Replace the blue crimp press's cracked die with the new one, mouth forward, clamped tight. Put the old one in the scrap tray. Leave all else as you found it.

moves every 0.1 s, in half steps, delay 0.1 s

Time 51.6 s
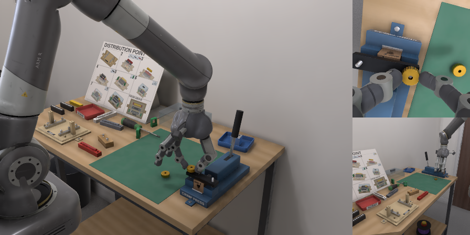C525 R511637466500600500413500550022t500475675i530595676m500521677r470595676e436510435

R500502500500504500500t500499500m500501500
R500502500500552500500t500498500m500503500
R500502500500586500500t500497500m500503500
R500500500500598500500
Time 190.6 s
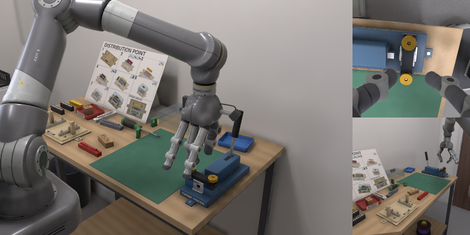C525 R516621459500600500446500416040t500467676i530613666m500531678r470617664e422528479

R465472521498420501500t500490500i500507494m500510500r500509492
R474480516500440503500m500507500
R486490509501468502500i500502498
R496498501
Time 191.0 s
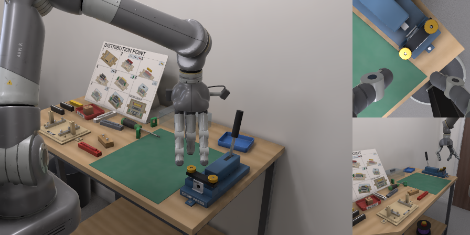C525 R508615463500600500505500400054t500461676i530623658m500538678r470621660e414517463

Rr500503497
hold
hold
hold
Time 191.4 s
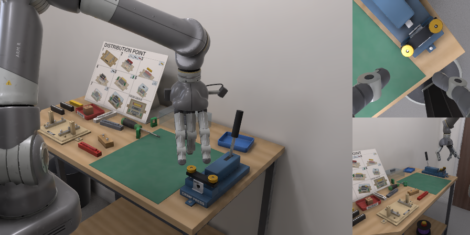C525 R508615463500600500509500400059t500458676i530624657m500540678r470623659e413516462

hold
hold
hold
hold
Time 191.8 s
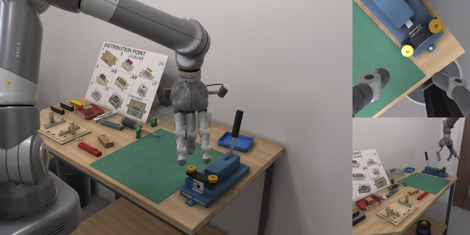C525 R508615463500600500509500400059t500458676i530624657m500540678r470622659e413516462

hold
hold
hold
hold
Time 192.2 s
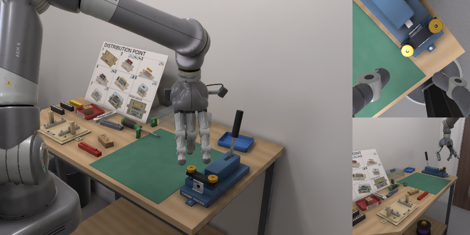C525 R508615463500600500509500400059t500458676i530624657m500540678r470622659e413516462

done
